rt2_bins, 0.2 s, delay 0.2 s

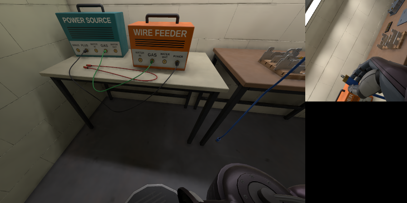R 198 -519 1229, 95 25 17, 29 -93 -24, 10, tips 12 27 105, 20 50 106, 4 50 105, -8 36 47, -18 35 43. Base. Head -24 43. Camera 124 -37 1151, 67 -30 -68, -41 -91 0

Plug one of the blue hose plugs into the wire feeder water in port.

0 128 128 144 128 128 128 255 128 128 128 128 128 128 128 128 128 128 128 128 128 128 128 128 128 128 128 128
